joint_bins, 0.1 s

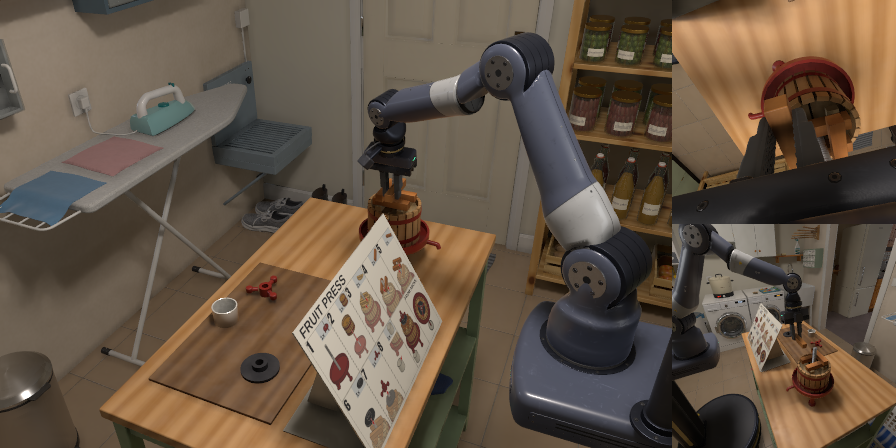R joints 26 42 71 -10 63 -109, 530 -264 256, 0 -17 -99, 100 -4 1, 19. Torso joints 585. Base. Camera 127 928 942, 36 -77 -52, -91 -40 -3

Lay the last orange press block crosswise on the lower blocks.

135 132 123 129 129 121 0 128 128 128 128
